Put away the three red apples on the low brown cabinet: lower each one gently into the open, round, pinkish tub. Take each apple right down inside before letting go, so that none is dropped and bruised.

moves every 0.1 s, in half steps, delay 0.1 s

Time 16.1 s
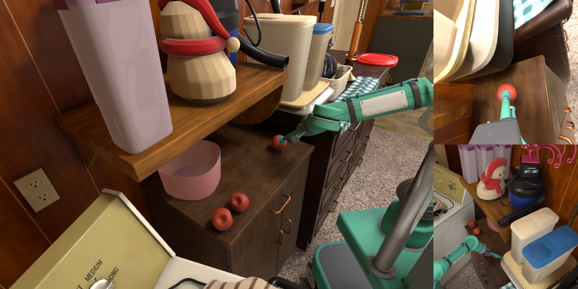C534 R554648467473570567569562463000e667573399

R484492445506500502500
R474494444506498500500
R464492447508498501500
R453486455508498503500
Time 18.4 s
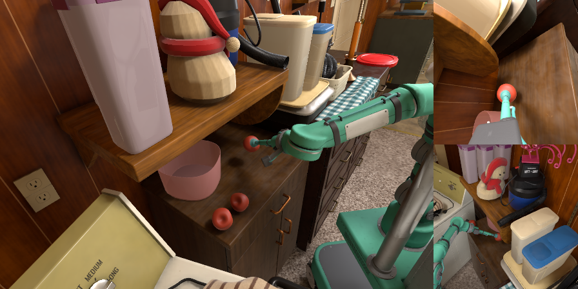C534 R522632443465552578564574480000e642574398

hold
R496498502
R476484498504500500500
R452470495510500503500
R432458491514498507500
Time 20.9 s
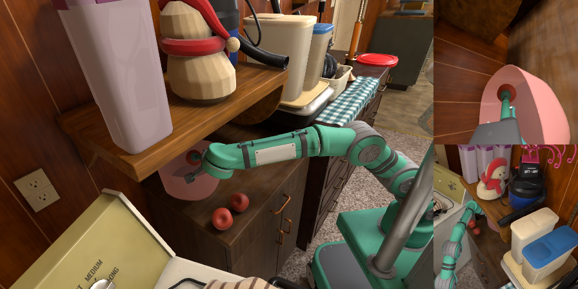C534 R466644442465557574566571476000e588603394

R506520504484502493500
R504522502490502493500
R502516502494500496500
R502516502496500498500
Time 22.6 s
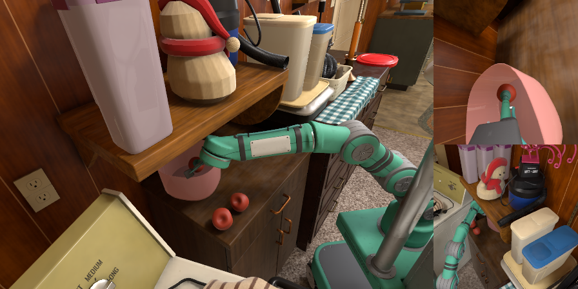C534 R466652442468566568569565469040e587604396

R511478483504500502500
R507474484506500502500
R501476490508500503500
R492480495512498505500
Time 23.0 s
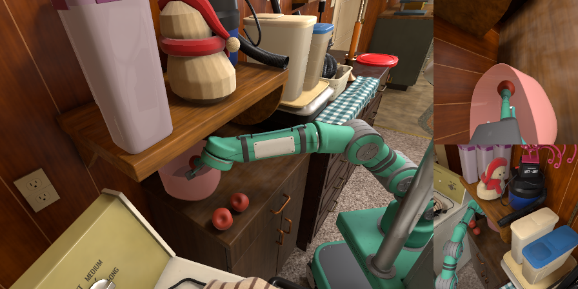C534 R467647439467563571568567472040e588603394

R490478501516494507500
R492476501514492507500
R500470496512490507500
R511462487508486505500
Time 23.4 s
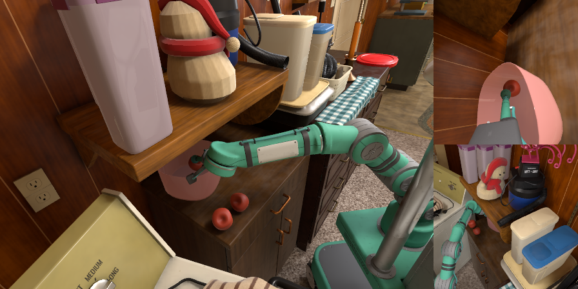C534 R466642438460554574566573483040e592600393

R524452478504482502500
R538444467500478502500
R549444457498474500500
R559448454496472498500
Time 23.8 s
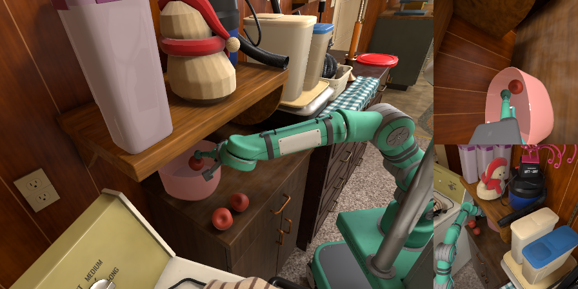C534 R473631431448552568567574495040e608587393

R564460450496470496500
R566474449496470496500
R568488449494470496500
R572502445494468494500
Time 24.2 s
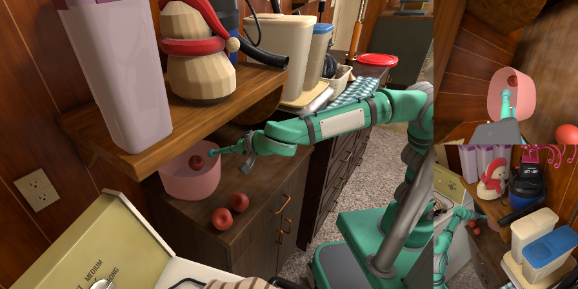C534 R487626420435554553568573509040e632577395

R576514441495466492500
R578526441495466492500
R576534443495468492500
R574538445495468492500
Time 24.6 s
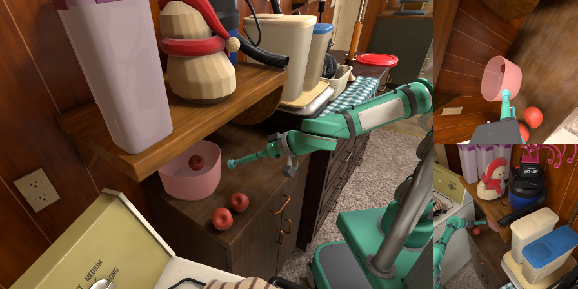C534 R503631406426558534567570525040e653573399

R572538447495468490500
R566534453497472492500
R553532460497478492500
R540524471496482494500
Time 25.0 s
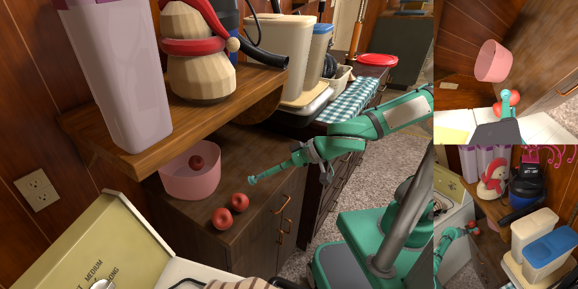C534 R517639396424563517564567537040e668573402

R529516480498488496500
R519510487500492496500
R513506491500494496500
hold
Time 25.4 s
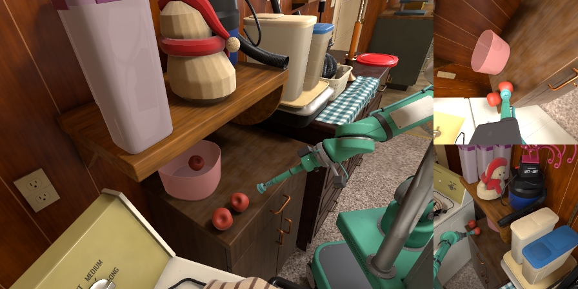C534 R522642392424565511563566542040e672573403

R502500500
R500500500498500500500
hold
hold
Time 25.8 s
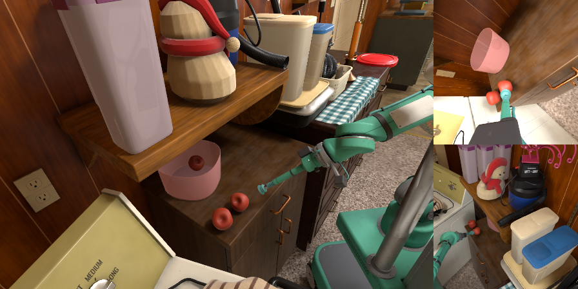C534 R522642392425565511563566541040e672573403

hold
hold
R502498500
R504496500
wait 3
R482514503500500500460
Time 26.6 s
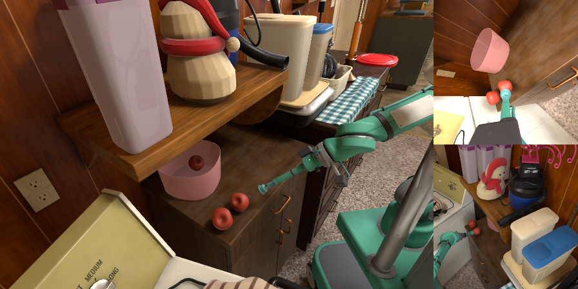C534 R522642392425565511563566541040e672573403

R464530505
R457538507
R459532507
R470526506
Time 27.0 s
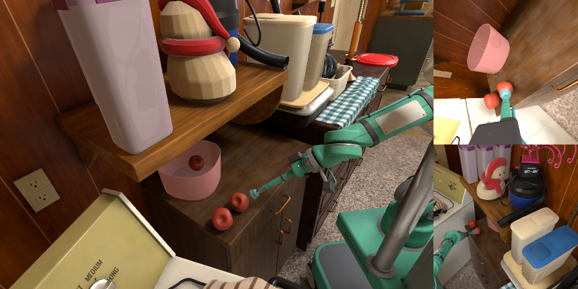C534 R513650393425565511563566541000e662573401

R478518504
R484512503
R488512503
R492506503
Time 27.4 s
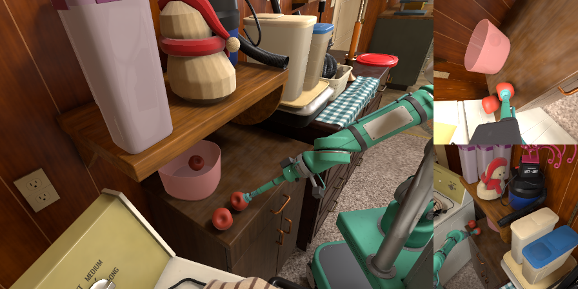C534 R510653393425565511563566541000e657573400

R496504502
R506496500
R516482501
R514462503500502502500
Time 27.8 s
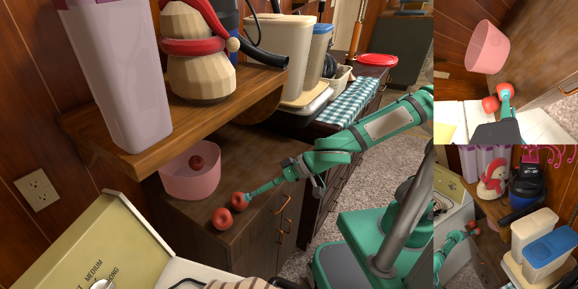C534 R511651393424565511563566541000e659573400

R506450504502502504500
R493442510502506506500
R483438515501508508500
R479450515501506508500
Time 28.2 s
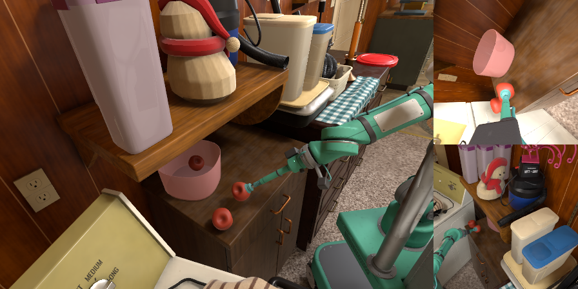C534 R511639395422561514561569540000e662573401

R481464513501506508500
R487476509502504506500
R492486505502502504500
R494492504
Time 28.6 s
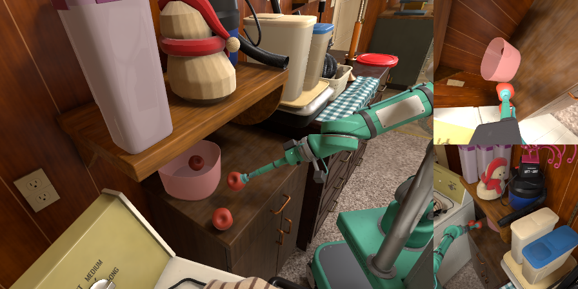C534 R508634397420557517559571539000e662573401

hold
hold
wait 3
R496502504
hold
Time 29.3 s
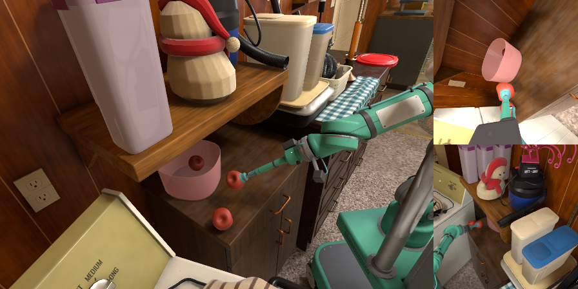C534 R508633397420557518559571539000e662573401

R496502502
hold
hold
R485480511500504504500
R471458520501510508500
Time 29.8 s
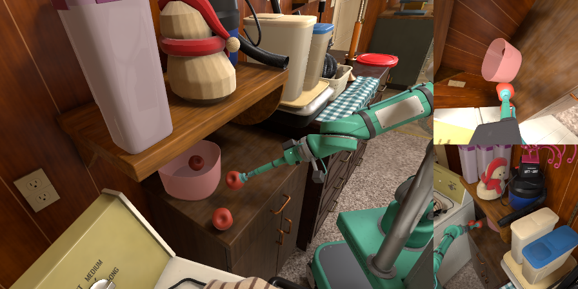C534 R506632398419556518558572538000e661573401

R456446527503514512500
R448440530505516514500
R443448534505516514500
R441460538505516514500
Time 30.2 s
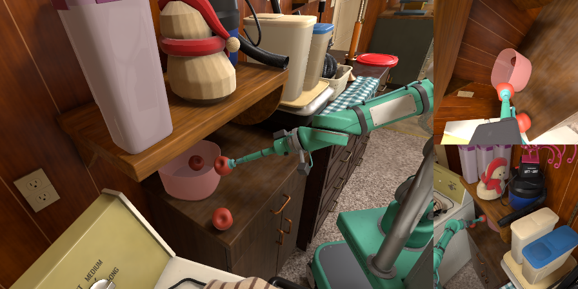C534 R496620404417548529556576533000e653573399

R435478542507514515500
R431488545507514513500
R424494551505514510500
R420494554503514508500
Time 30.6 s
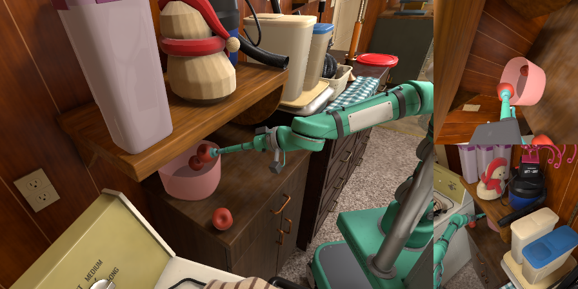C534 R481617414418540540553579530000e638576397

R426498551502514504500
R437502544502512502500
R447510536504508506500
R456522531505506508500
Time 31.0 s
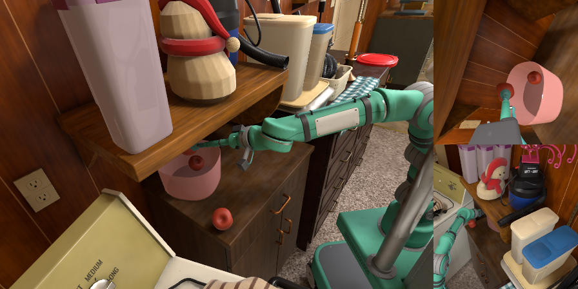C534 R467618423420537548554580527000e623580397

R462536527507506511500
R464550526507506513500
R466558526505506508500
R470560524502506502500
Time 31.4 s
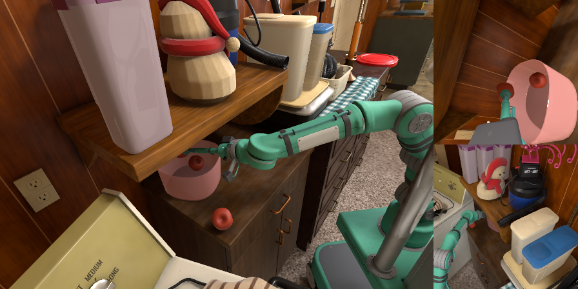C534 R459628429421529553549582528000e613586397

R479552519496504494500
R485538515491502489500
R489528513487502485500
R489530511487502481500
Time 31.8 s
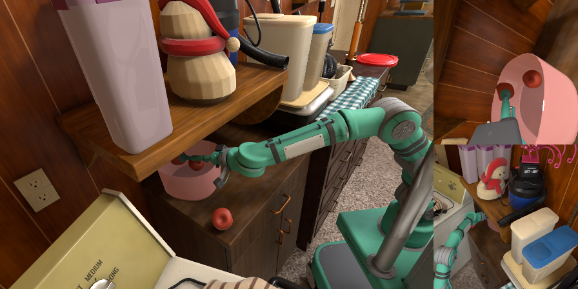C534 R455637432424538553556580522000e607589397

R491528509485500479500
R491528509484500477500
R493526508483500479500
R494528506485500481500
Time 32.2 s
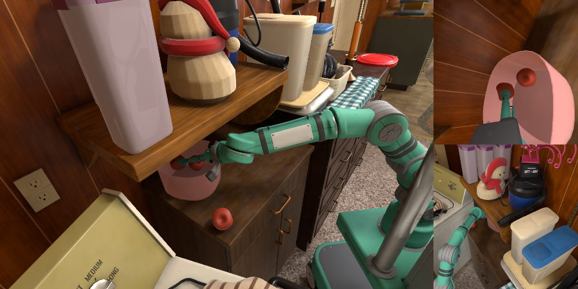C534 R453644434433556548568572513000e601593399

R496524506489500485500
R498522504493500489500
R498518504495500492500
R498518504
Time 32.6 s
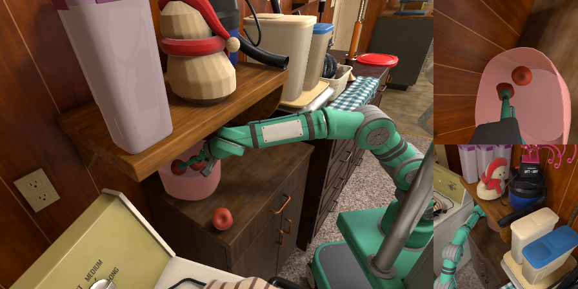C534 R453649435438565544575566508000e596596401

R500516502498500498500
R500514500
R500508502
hold
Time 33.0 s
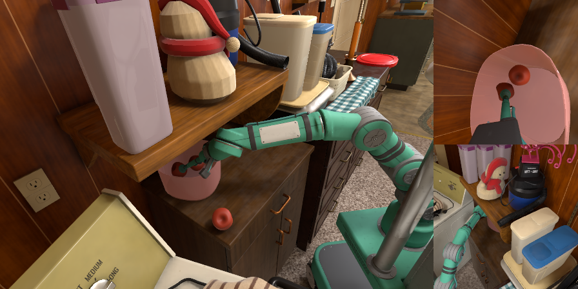C534 R452651435438565544575566508000e595596401

hold
R500504502498500498530
R500502502
hold
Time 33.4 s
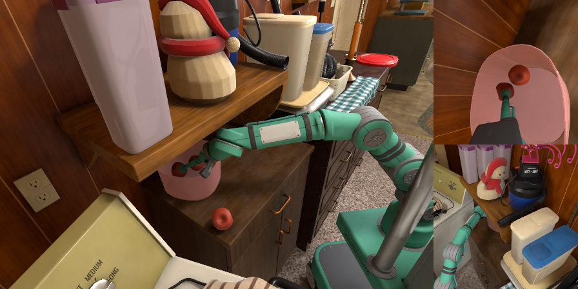C534 R453652435438566543575566507000e596596401

R502500500
R510486495502500502500
R519476489
R519470487504498506500
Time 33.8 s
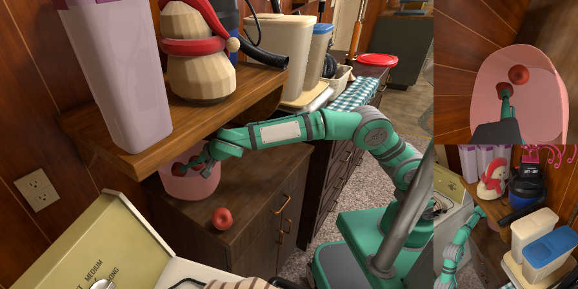C534 R454650433438565544575566508040e598594400

R513472489507496509500
R507472488509494513500
R505470486511490515500
R507468482509488515500
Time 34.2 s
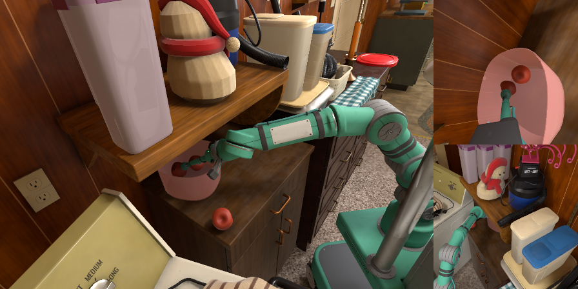C534 R456644431431556545568571516040e605590399

R514462477505486512500
R528454468504482506500
R541446461502478502500
R554442452498474498500
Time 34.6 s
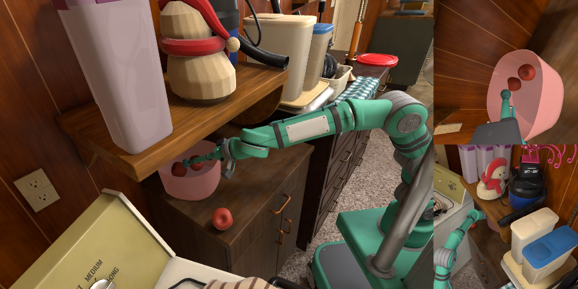C534 R461635423422550537561575527040e617583399

R560446446498470496500
R562456446498468496500
R562474448498470496500
R558486452498472496500
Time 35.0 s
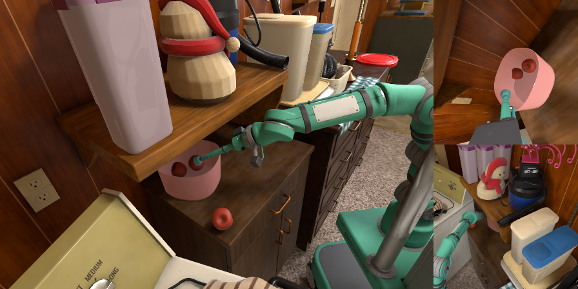C534 R474626412417552518555573540040e634576400

R553496456498472496500
R549508459498472494500
R549514461498474494500
R549518461498474496500
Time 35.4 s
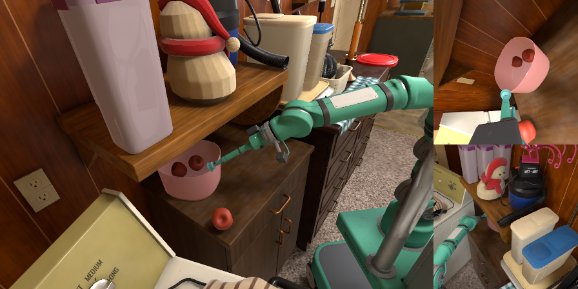C534 R485627402416555501548572550040e645574401

R549522461500474498500
R547526463500476498500
R547530465498476496500
R547532463498474496500
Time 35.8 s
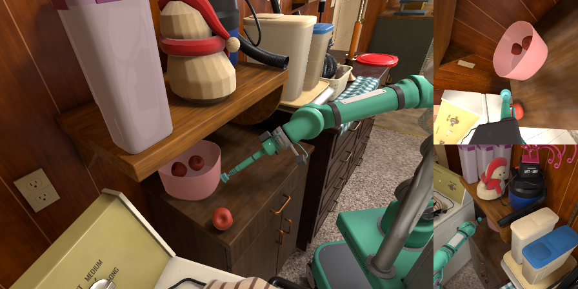C534 R495634394418556486539572558040e652573401

R547532463500474498500
R547532465500476500500
R538528473500480500500
R529520480500484500500
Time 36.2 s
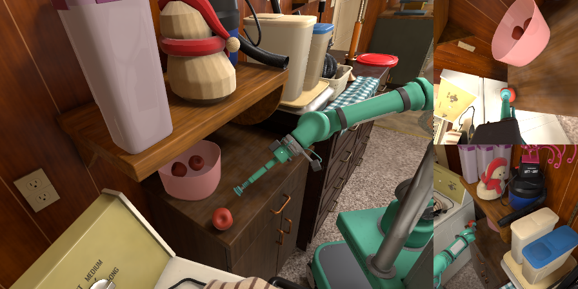C534 R504641387422556473529571564040e657574401

R521512485500488498500
R513508491
R506504496
R504500498500498500500
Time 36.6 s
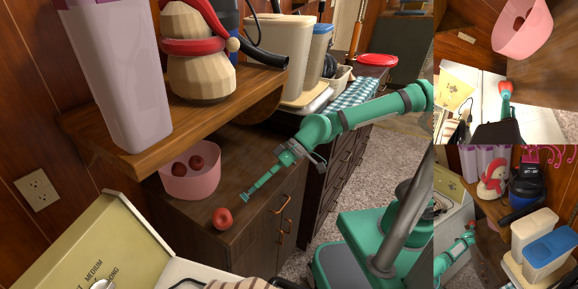C534 R507643384424557469526571565040e658574401

hold
hold
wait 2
R502496502
R504494500
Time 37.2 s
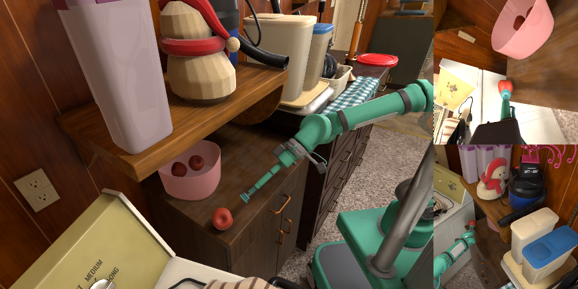C534 R508643384424557468526571565040e658574401

hold
hold
R498502500500500500460
R482512493
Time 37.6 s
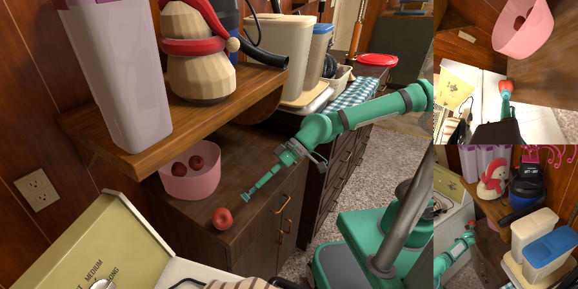C534 R508643384424557468526571565040e658574401

R467524486
R457532483
R459530483
R469524488
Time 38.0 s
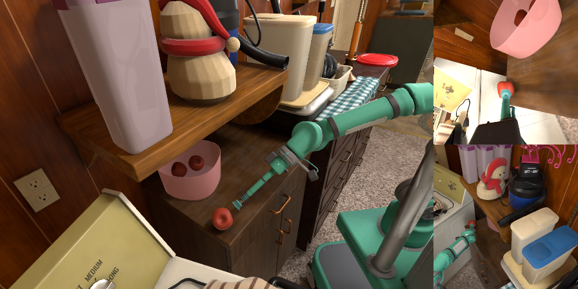C534 R499650381424557468526571566000e648575401

R479514490
R482508493
R486510493
R492506497
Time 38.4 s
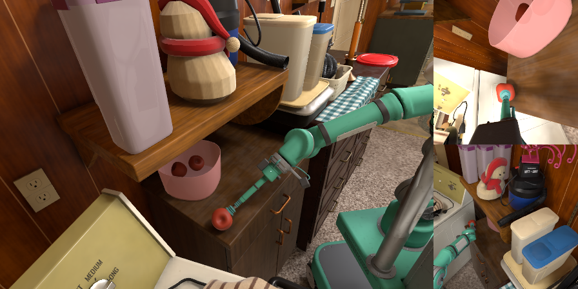C534 R495653379424557468526571565000e643576401

R500500502
R512494507
R519482509
R515460513500502502500
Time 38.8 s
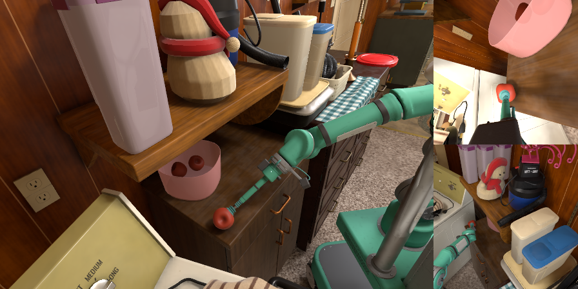C534 R497651380424556468525572565000e645576401

R509448519498504504500
R498442526497506508500
R490440529497506512500
R486450525497506512500
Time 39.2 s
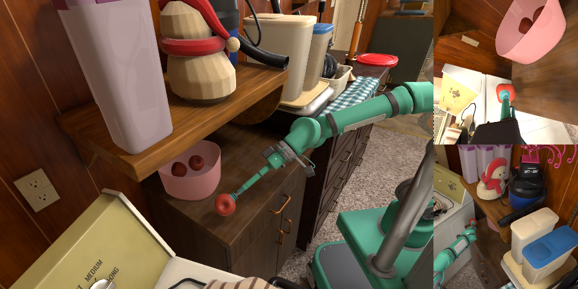C534 R497639385420551469523574563000e651575401

R487464519497506510500
R489478513498504506500
R493486508498502504500
R496494504500502502500
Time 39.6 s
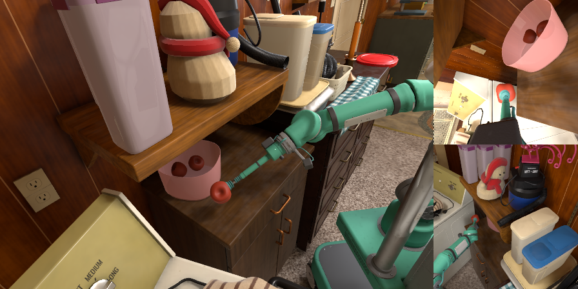C534 R495633388416546470520577561000e652575401

R498498500
hold
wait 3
R498502500
R496502498
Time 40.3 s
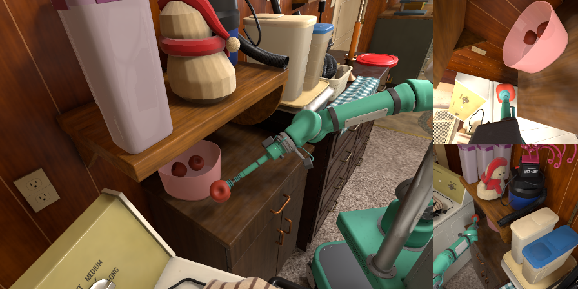C534 R495633388416545471520577561000e652575401

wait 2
R498500500
hold
R492494505500500502500
R479478515497502508500
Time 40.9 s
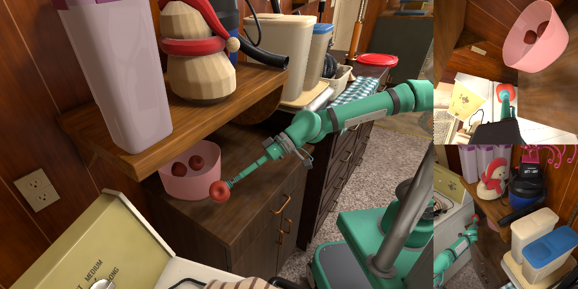C534 R495633388416545471520577561000e651575401

R462462523495504516500
R450450531494504522500
R443446538492506526500
R445452542492506526500
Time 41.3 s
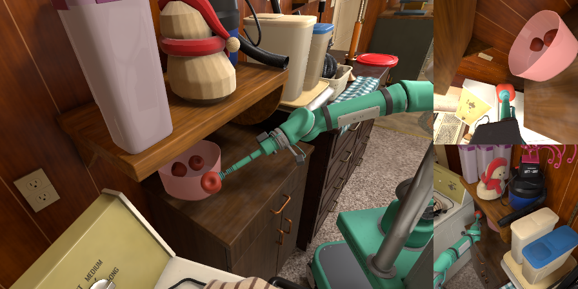C534 R486624394410533471511581558000e646578403

R449464544494508522500
R451472543497510520500
R451476547497510518500
R450472551497510510500
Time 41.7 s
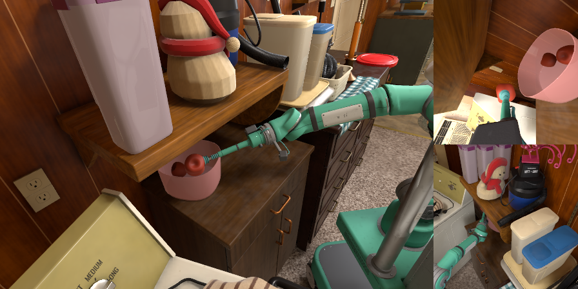C534 R475617404405517475501584554000e638582405

R453472547500510504500
R459478541500510500500
R468494534500508500500
R474506528500506504500
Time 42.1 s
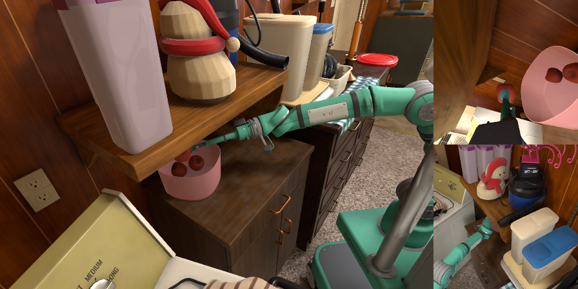C534 R465612414403514480501585553000e631583407

R476524526500504506500e475514510
R476538526500504506500e469518512
R478552525e465520512
R481558519500500498500
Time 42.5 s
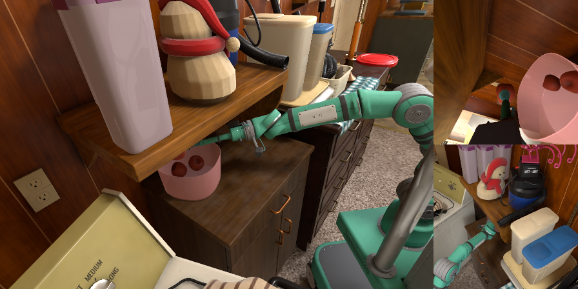C534 R460619420402510483500585553000e624587410

R485556513501500490500
R491546507501498486500
R496534502501498482500
R496528500503498480500
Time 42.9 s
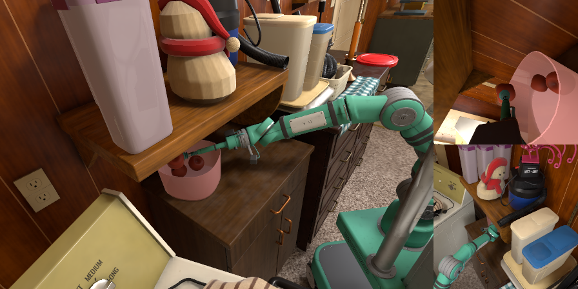C534 R458630423403517482505584553000e620588412

R496526498504498478500
R498526498504498476500
R498524498504498476500
R498522498506496478500
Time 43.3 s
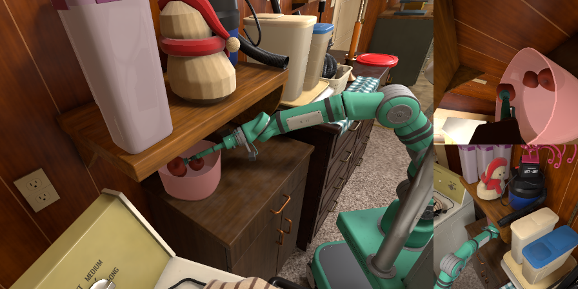C534 R457635423408533480517581556000e617586412

R498524496506496476500
R500524496504498476500
R500526496506498476500
R498528496506498476500
